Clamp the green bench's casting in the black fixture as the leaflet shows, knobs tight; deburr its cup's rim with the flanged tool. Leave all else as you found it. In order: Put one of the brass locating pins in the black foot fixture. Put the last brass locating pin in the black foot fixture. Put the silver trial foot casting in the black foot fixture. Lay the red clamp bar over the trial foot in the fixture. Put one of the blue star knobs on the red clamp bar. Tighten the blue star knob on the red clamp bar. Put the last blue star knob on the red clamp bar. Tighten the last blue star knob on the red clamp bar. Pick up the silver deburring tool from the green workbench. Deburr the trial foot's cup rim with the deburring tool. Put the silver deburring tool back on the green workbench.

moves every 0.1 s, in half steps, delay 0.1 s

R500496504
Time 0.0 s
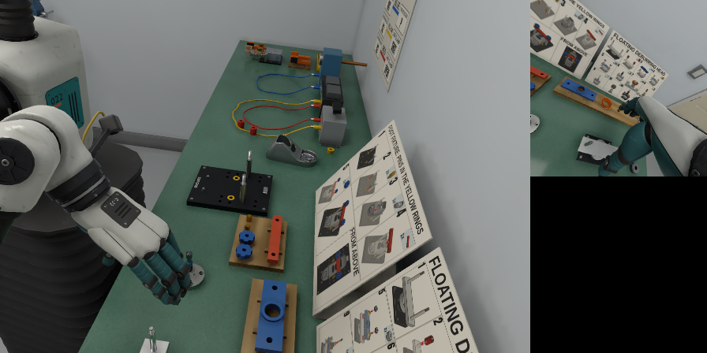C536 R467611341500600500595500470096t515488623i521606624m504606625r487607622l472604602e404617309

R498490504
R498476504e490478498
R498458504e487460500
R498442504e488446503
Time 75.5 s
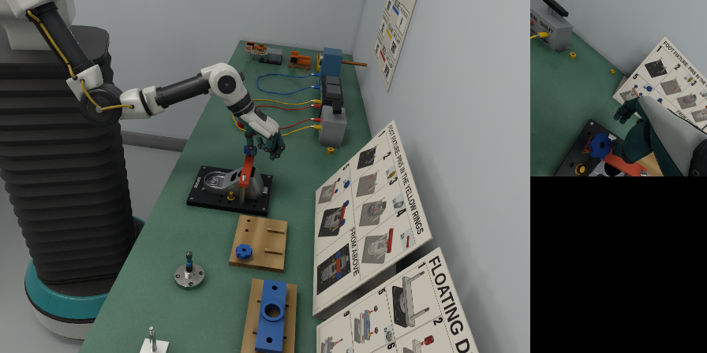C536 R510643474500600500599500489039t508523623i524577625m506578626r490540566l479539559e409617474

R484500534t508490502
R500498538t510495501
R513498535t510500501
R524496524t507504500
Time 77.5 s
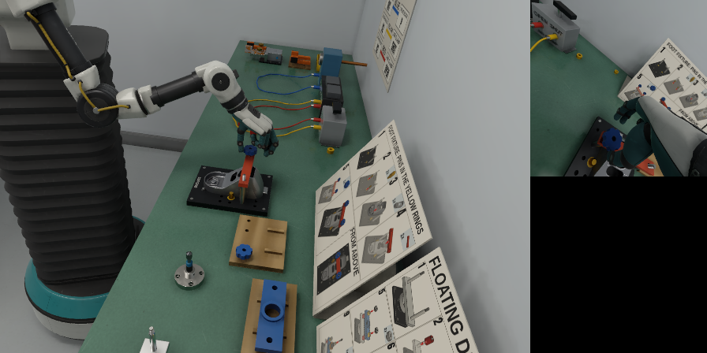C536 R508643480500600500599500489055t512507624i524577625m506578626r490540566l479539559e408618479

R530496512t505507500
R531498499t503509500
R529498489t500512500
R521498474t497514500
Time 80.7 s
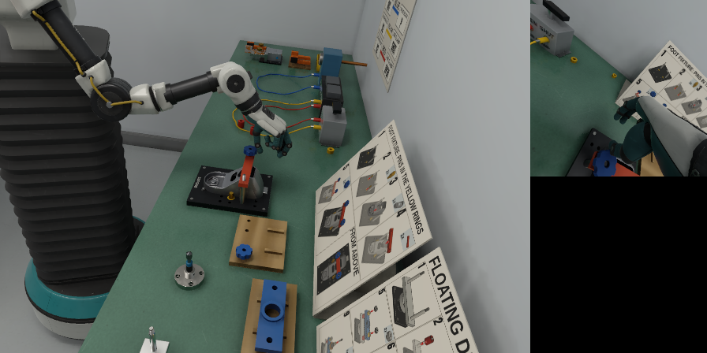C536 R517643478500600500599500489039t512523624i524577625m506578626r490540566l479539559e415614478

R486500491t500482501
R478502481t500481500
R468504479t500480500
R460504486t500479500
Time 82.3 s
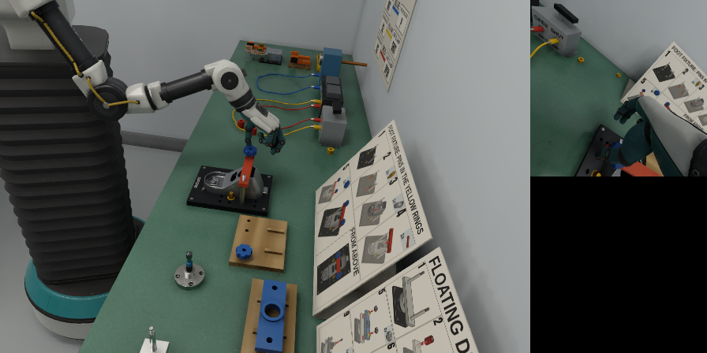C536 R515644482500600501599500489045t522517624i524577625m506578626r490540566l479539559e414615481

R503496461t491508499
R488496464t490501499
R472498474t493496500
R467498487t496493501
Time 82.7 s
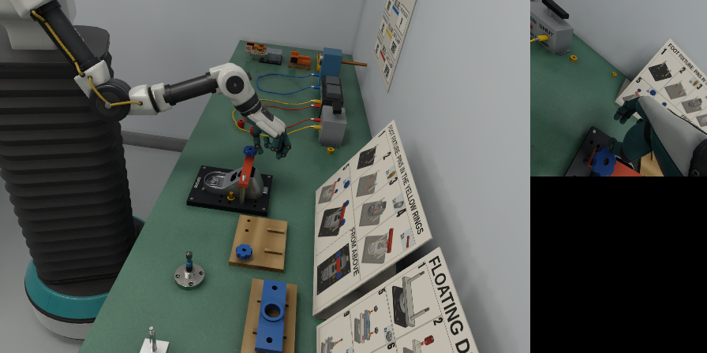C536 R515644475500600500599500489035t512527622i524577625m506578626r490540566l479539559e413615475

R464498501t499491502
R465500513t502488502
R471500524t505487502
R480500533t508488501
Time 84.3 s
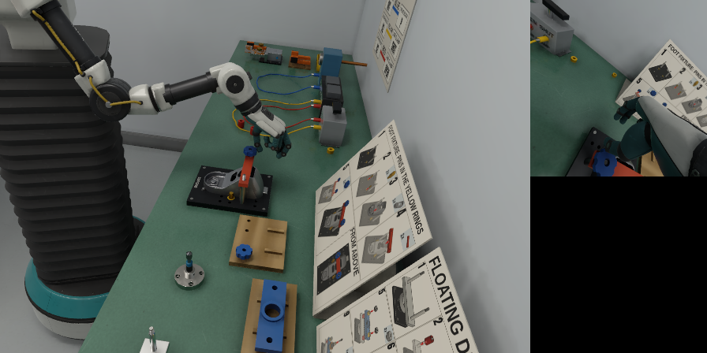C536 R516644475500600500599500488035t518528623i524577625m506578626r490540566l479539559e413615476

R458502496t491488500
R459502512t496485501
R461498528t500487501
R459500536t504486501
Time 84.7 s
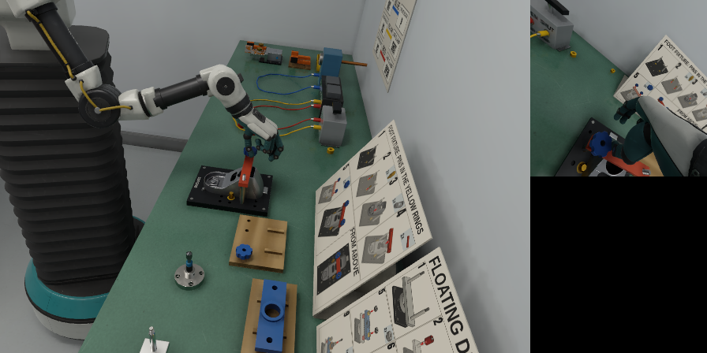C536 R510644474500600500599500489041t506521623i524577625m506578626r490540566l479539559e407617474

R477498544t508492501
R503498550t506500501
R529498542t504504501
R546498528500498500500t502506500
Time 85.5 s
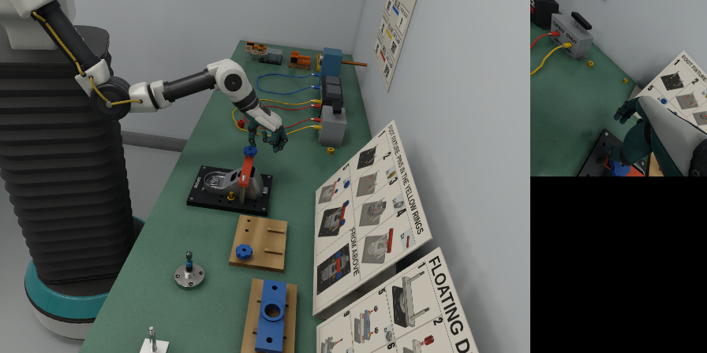C536 R517644485499600500598501521046t515517624i524577625m506578626r490540566l479539559e417613478

R492496470501404498500
R469496468501404498500
R447494477503404499500
R432494490503404499500
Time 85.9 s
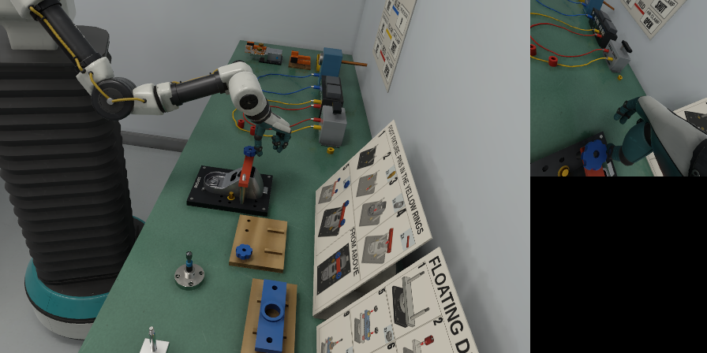C536 R514644479500600499567501574046t515517624i524577625m506578626r490540566l479539559e421606464

R438496500502404501500
R454496505500406500500
R475494506502432501500
R487496505502464501500
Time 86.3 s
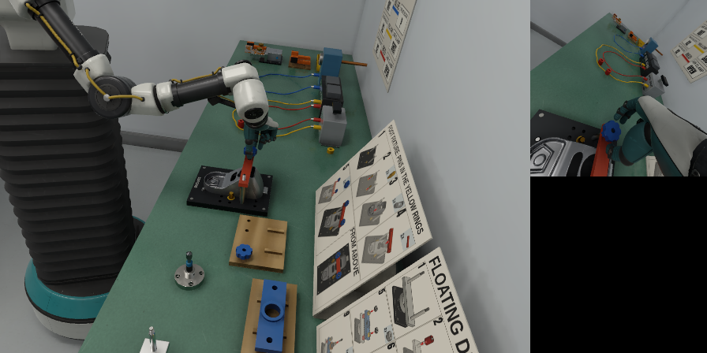C536 R505644479501600500516500599046t515517624i524577625m506578626r490540566l479539559e426601462

R495496502
hold
hold
hold
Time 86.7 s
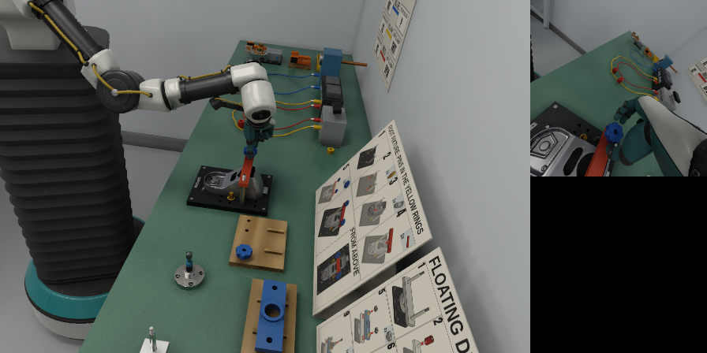C536 R505644479500600500511500599046t515517624i524577625m506578626r490540566l479539559e427600463

R497496501500532500500t500503500i500496500m500496500
R497496501498564499500t500504500i500495500m500495500
R496498500498586499500t500504500i500495500m500495500
R495494502500582500500t500504500i500495500m500494500
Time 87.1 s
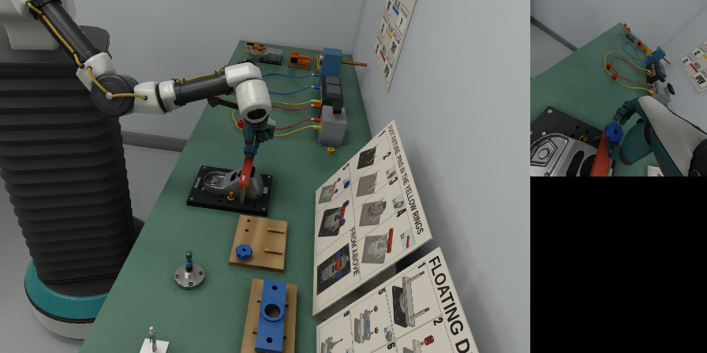C536 R505644479500600500536500593040t515519624i524573625m506574626r490540566l479539559e418606459

R496494503503556499500t500504500i500495500m500495500
Rt500504500i500495500m500494500
R501498503500506500500t501500500i500499500m500499500
R499498502498508499500t502517496i499493498m500493497r500500499l500500499
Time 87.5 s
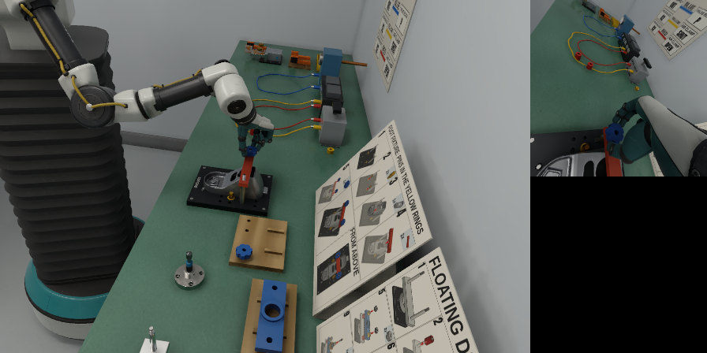C536 R505644479500600501564500577033t514520625i524568626m506568626r490540566l479539559e413609458

R499498502497542501500t504534489i498486495m499486493r500500497l500500497
R497498501500580500500t506545481i497479493m499480491
R499496502500606500500i497480493r500500497
R499496502498612499500t508544481i497479493m499480491r500500497l501501498
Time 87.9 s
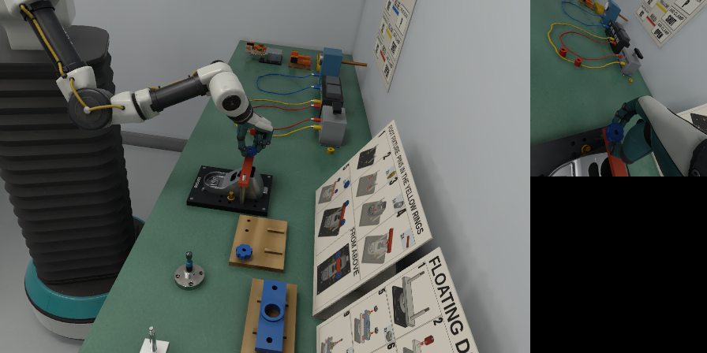C536 R504644479499600500586500552029t512523624i524567625m506567625r490540563l479540557e407615462

R499496502498614499500m499479491l501501498
R500496500498614499500t512543481r500500497l500501498
R498496499498616499500
R496496498497616501500t518543481m498477490r500501497l500500498
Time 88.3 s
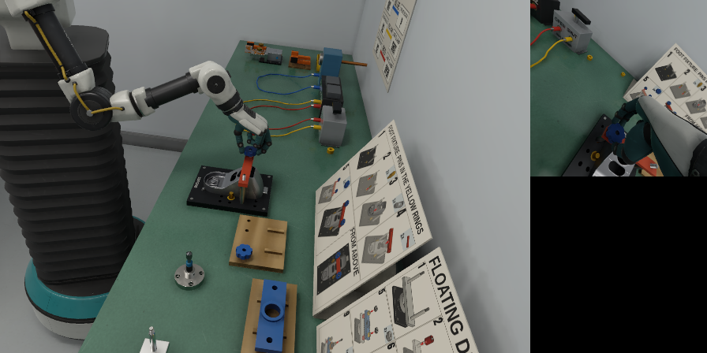C536 R505644479500600501598500481028t505524623i525564625m507568625r490540560l479541554e405620481

R496496498497618501500
R496496498497616501500t521542481m498476489r500501498l500501498
R495496497497616501500
R493496497499610502500t524542481r499501498l500501498
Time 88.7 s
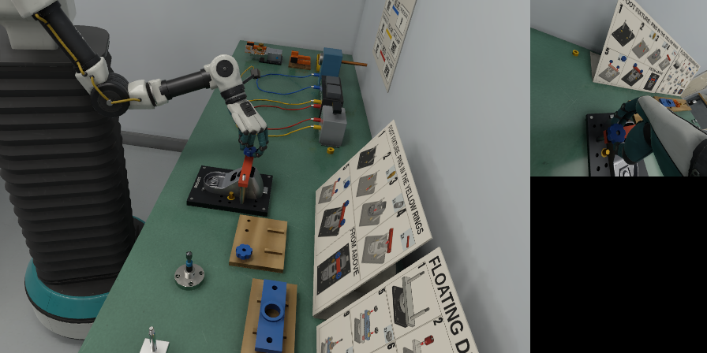C536 R505644479501600501559500419026t503526622i526563625m507569626r490541557l478541552e414615495

R490496498499576502500
R495494502500538500500t527542480i495480492r500501499
hold
Rt524541480i495477490m499483491r500501500
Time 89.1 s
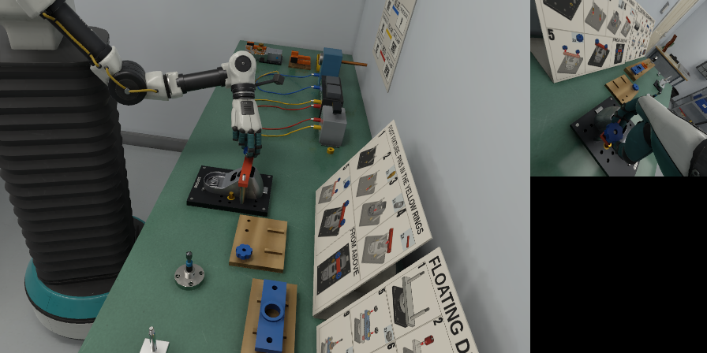C536 R503644478500600500520500402022t507527623i526566625m506562624r490542556l478542551e419611498

Ri494475490m499487493
R512496508503524499500
R510496507503564499500
R512496508501576498500t511538483i499478492m501488494
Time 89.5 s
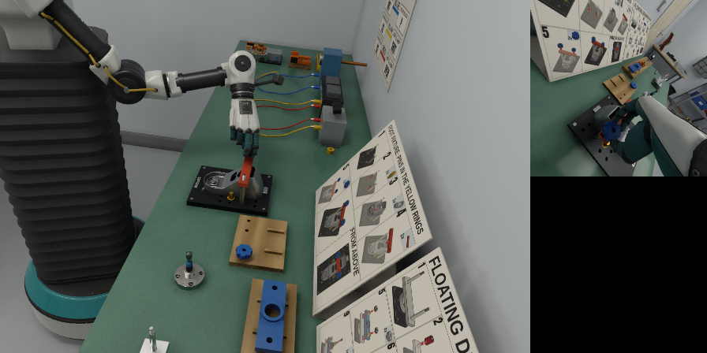C536 R502644478499600500511500401019t509529622i521568625m504558622r490543556l478542551e423608500

R518494504499550497500
Rt512536483i499473491m501488496
hold
Rt515529486i494474491m499487495
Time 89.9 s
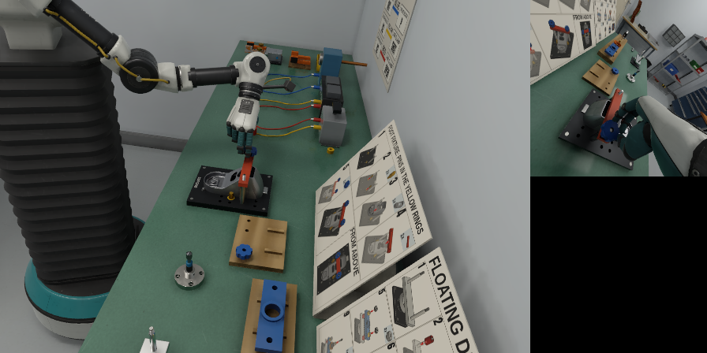C536 R501644477499600498480498402000t506551615i526562625m508555622r490543556l478542551e428603500

Rt512517492i494479492m497486494
R518494513t511506498i497487495m499494497r500499502l500499501
Rt510483507i501504500m502508501r500499504l501498505
Rt508466509i502516501m504519502r500498508l501498508
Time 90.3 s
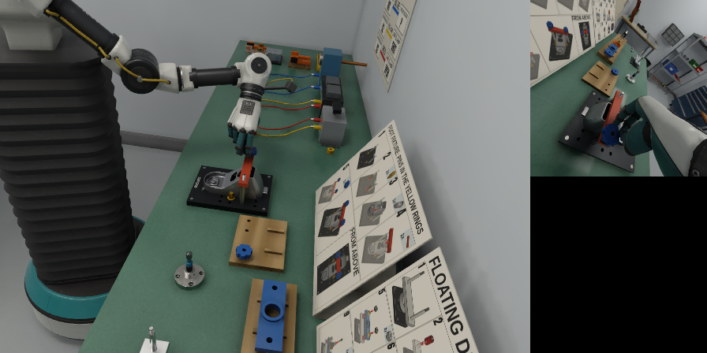C536 R502644477499600498480498402000t503552615i522562625m503557624r490542557l478541551e428603500

Rt507461509i501518500m501519501
Rt511456508i501515500m501516501r500499505
Rt517465503i501505500l500500502
Rt510487500m501503500r500500502
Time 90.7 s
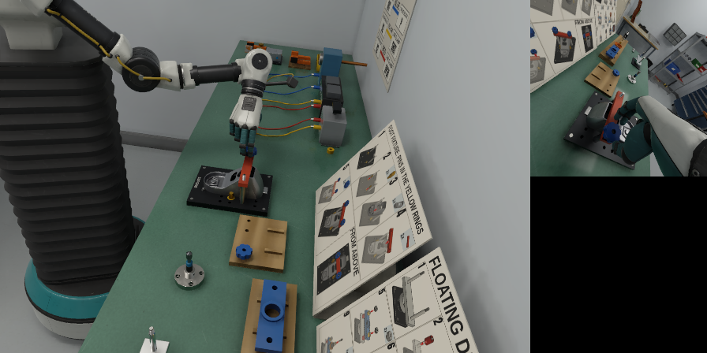C536 R504644479500600499481499402052t511512624i523580625m506578625r490540565l479540559e429602501

R496492498t502504500i500499500
R495468497501496498500t497510501
R496448489500490500500t497509500
R497446459500470500500
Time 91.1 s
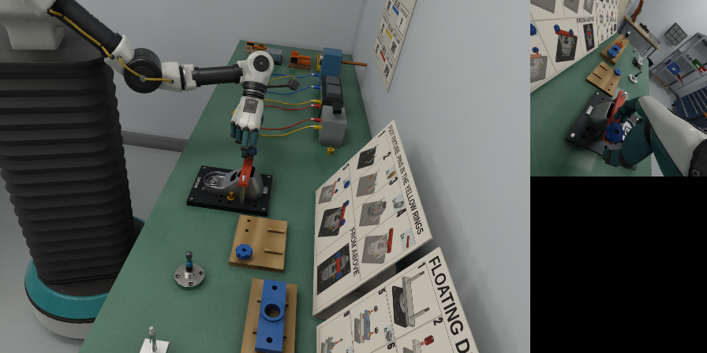C536 R504641478500600500483500401054t516511624i524579626m506579625r490540566l479539560e428603500

R498460424502448501500
R498480400502432501500
R499490394500426500500
R497500397498426499500
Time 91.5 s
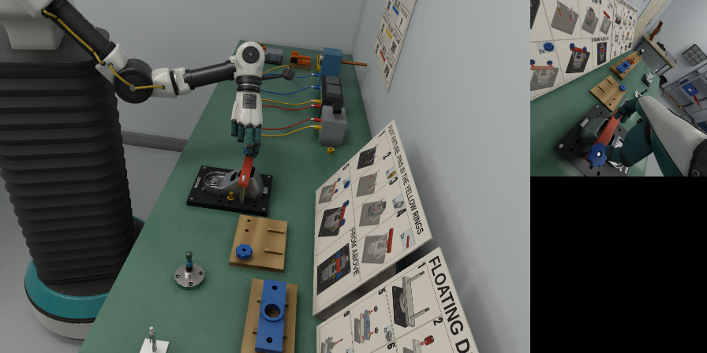C536 R504635464499600501517501401050t515514624i524579626m506579625r490540566l479539560e421610485

R497504397498424499500
R496508399500426500500
R497512397500426500500
R498518400501426498500
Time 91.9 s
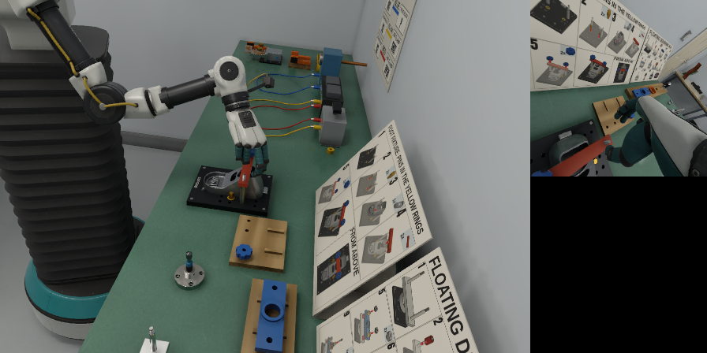C536 R504637444499600500562501421050t515514624i524579626m507579625r490540566l479539560e410612459

R497524397501426498500
R496528399501426498500
R496532399501428498500
R498534404503434499500
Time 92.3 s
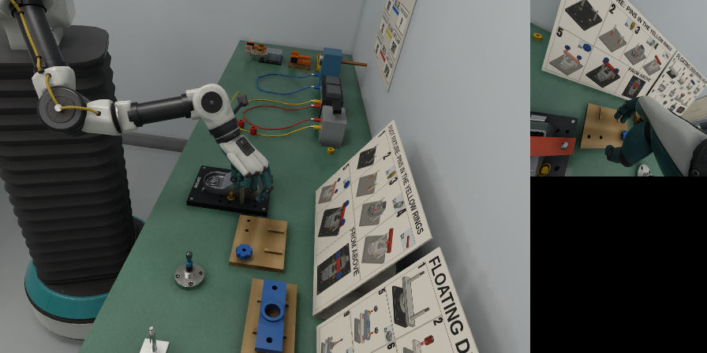C536 R504643422499600499594501467050t515514624i524579626m507579625r490540566l479539560e401601434

R499534413503442499500
R500534420501446498500
R499532431499454497500
R499526449499464497500
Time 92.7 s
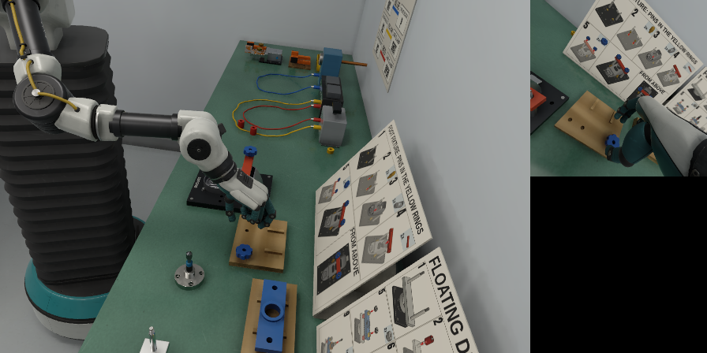C536 R504650406500600500600500502050t515514624i524579626m507579625r490540566l479539560e404592428

R498514475
R498502495500492500500
hold
hold
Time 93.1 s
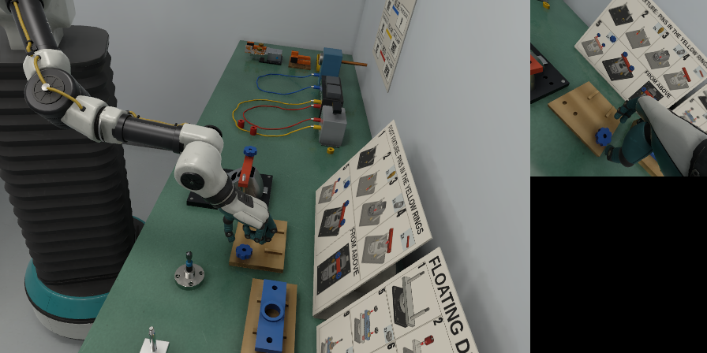C536 R504653403500600500599500511050t515514624i524579626m507579625r490540566l479539560e407591429

R494512504
R493528506
R493540506
R496536505
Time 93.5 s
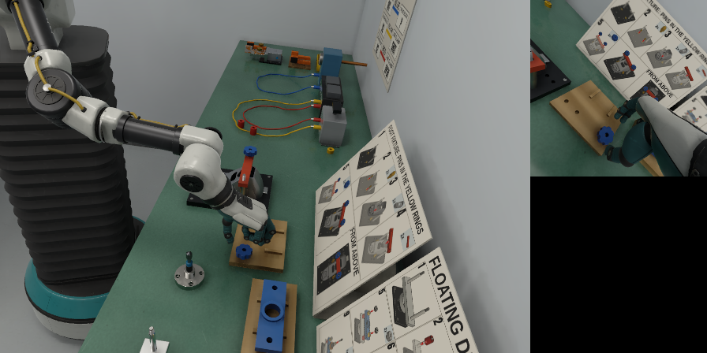C536 R504656403500600500599500511050t515514624i524579626m507579625r490540566l479539560e408593431

R497534505
R498528504
R498518504
hold
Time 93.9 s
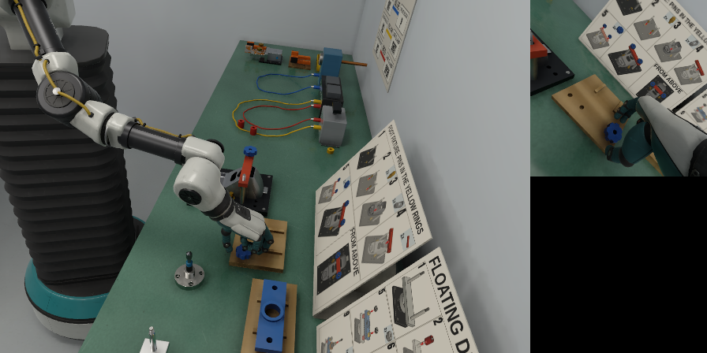C536 R504663403500600500599500511050t515514624i524579626m507579625r490540566l479539560e411594435

R496498503
hold
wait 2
Rt500504500i500495500m500495500
R496494503
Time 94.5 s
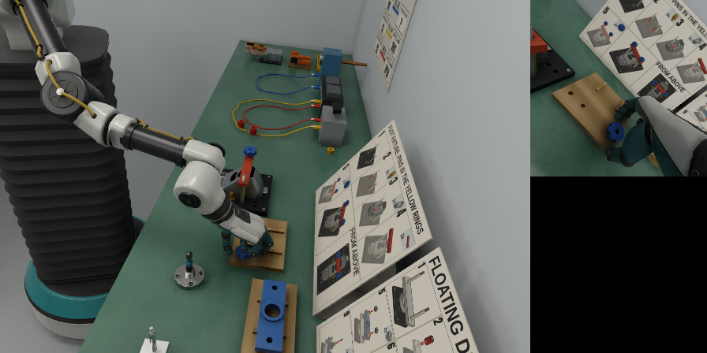C536 R504664403500600500599500511050t515514624i524579626m507579625r490540566l479539560e411594435

R497494501i500495500m500495500
Rt500503500i500495500m500495500
Rt500503500i500494500m500495500
Rt500504500i500494500m500495500
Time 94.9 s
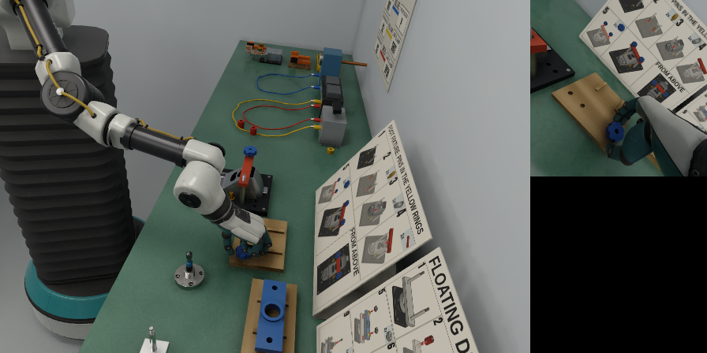C536 R504664403500600500599500511039t515519624i524572626m506572625r490540566l479539560e411594435

Ri500494500m500495500
Rt500499500i500499500m500495500
Rm500495500
R496494503t500504499i500497499m500499499
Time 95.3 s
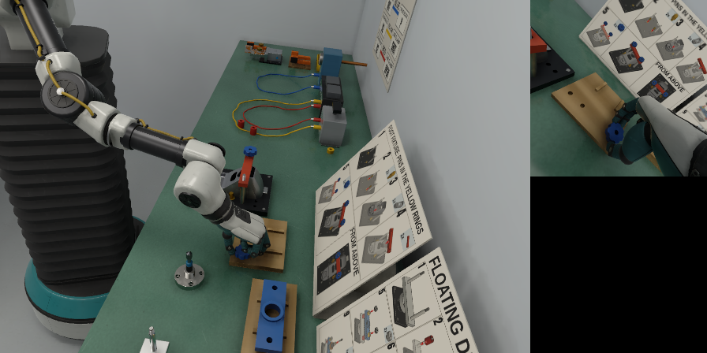C536 R504664403500600500599500511034t515519624i524568626m506567626r490540566l479539560e411594435

Rt500512498i499493498m500498498r500500498l500500498
Rr500500497
Rt501509499i499495499l501500497
Rt502510499i499494499m500496499r500500497
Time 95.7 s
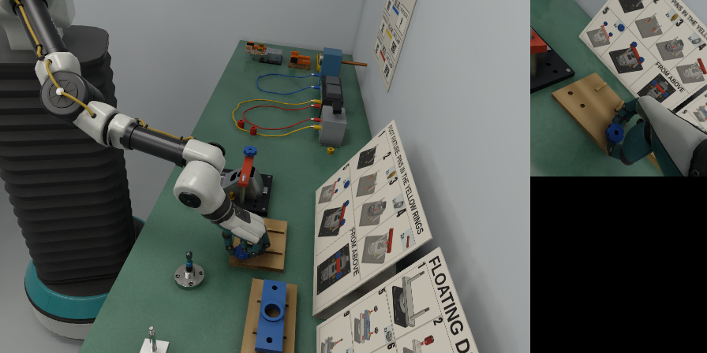C536 R504664403500600500599500511032t514521624i524567625m507567625r490540564l479539558e411594435

Rt502512498i499493499m500495499r500500497l501501498
Rl500500498
Rt501513498i499492498m499495499r500500497l500500498
Rl500500498
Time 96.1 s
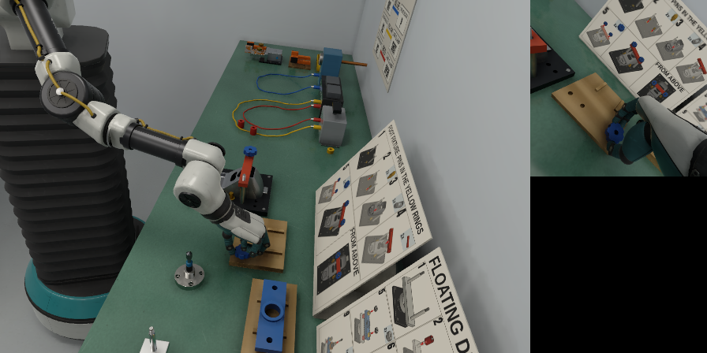C536 R504664403500600500599500511031t515521624i524567626m507567625r490540561l479540555e411594435

Rt501514497m500494498r500501497l500501498
Ri499492498r500501497l500501498
Rl500501498
Rt501515497i499491498r500501498l500501498
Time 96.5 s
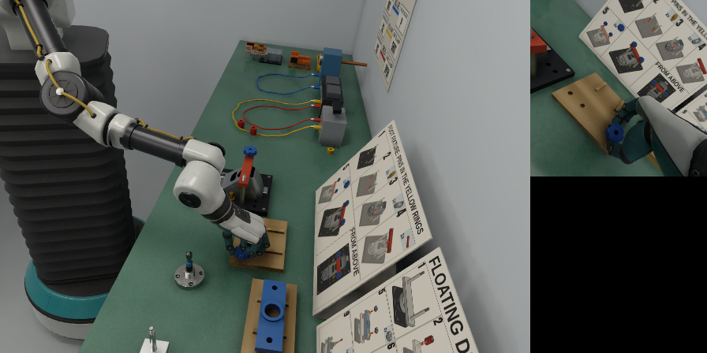C536 R504664403500600500599500511031t515521624i524567626m507567625r490541557l478541552e411594435

R498492504
R498478504r499501499
R497460507500496500500t501516497r499502499
R494438522498482499500m499494498
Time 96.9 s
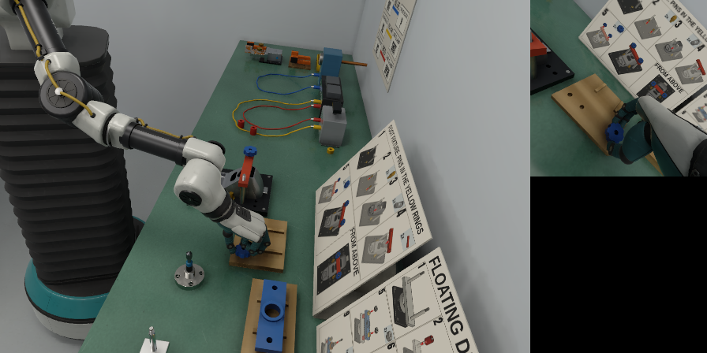C536 R504659404500600500599500513031t515521624i524567626m507567625r490543556l478542551e410594433

R493424543500466500500r500501500
R494422565500448500500t502517496i498490497m500493497
R492426578500438500500
R493434585500430500500
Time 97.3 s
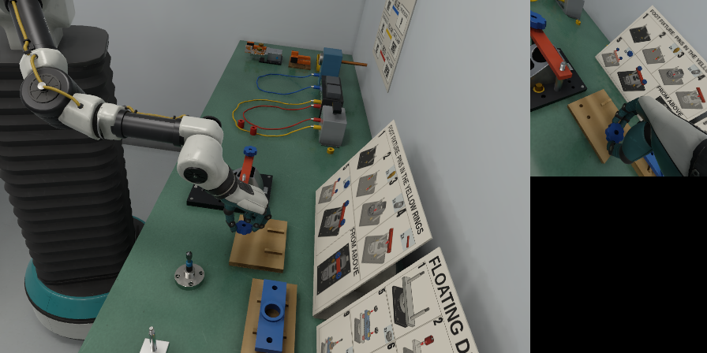C536 R503647413500600499592500540030t515521624i524567626m506566625r490543556l478542551e406589427

R493442585502428501500
R495450586502430501500
R495456586502430501500
R493464585502430501500
